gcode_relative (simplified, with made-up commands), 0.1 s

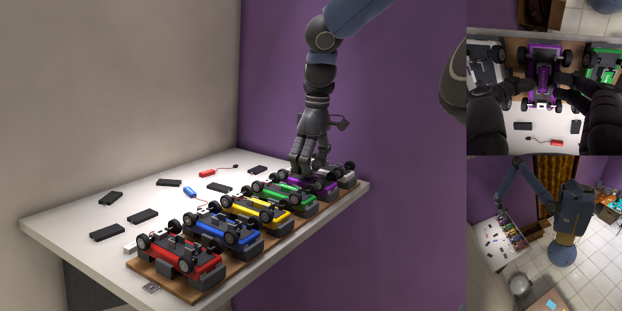R 113 -880 869, 0 0 -100, 64 76 0, 31, tips 0 -27 159, 15 25 160, -15 26 161. Base. Camera 356 109 1231, -4 -95 -31, -100 3 3

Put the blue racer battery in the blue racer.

G91 G1 X3.7 Y-0.1 Z11.0 A0.0 B0.0 C1.8 S30.0
